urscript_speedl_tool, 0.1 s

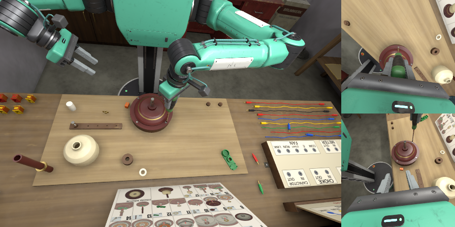R -218 433 422, 67 74 4, 7 -1 -100, 44. L 73 479 325, 0 100 -1, -69 -1 -72, 29. Base. Camera 694, 13 86 50, 99 -15 0

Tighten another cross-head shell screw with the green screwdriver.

speedl(in_tool([0.000, 0.000, 0.000, 0.00, 0.00, 0.00]), a=5) # right
rq_move(152) # right
speedl(in_tool([0.002, 0.010, 0.006, -0.01, -0.04, -2.08]), a=5) # left
rq_move(255) # left
set_base([0.000, 0.000, 0.00])
